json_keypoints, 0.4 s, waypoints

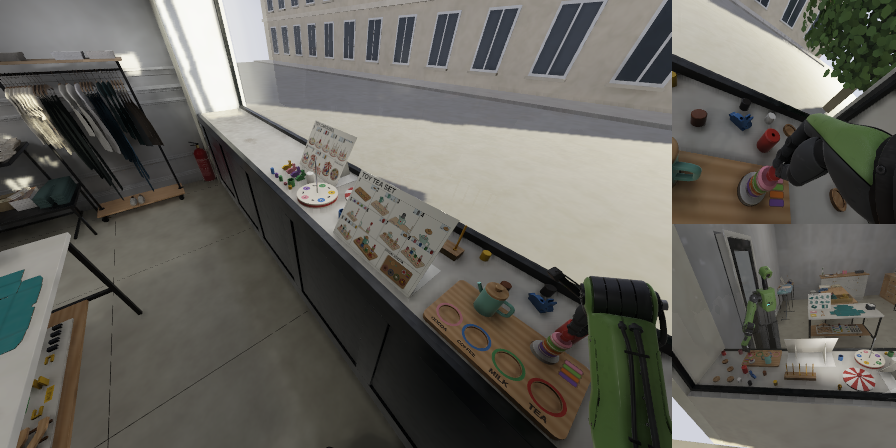R 553 -414 149, 0 0 -100, 56 -83 0, 0, tips 15 42 124, 24 50 125, 6 51 125, -10 40 65. Base. Camera 131 29 672, 73 26 -63, 34 -94 0
{"arm": {"points": [553.2, -413.9, 268.5, 547.5, -406.1, 148.5, 558.8, -422.7, 148.5], "thumb": [14.9, 42.3, 123.9], "index": [23.9, 50.1, 125.3], "middle": [6.4, 51.5, 124.5], "ring": [-9.8, 40.3, 64.6]}, "base": [0.0, 0.0, 0.000]}

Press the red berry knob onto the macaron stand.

{"arm": {"points": [553.0, -414.8, 259.5, 547.4, -406.9, 139.4, 558.7, -423.4, 139.5], "thumb": [16.0, 50.4, 121.0], "index": [22.4, 45.8, 123.8], "middle": [5.9, 48.1, 123.3], "ring": [-9.8, 41.3, 60.6]}}
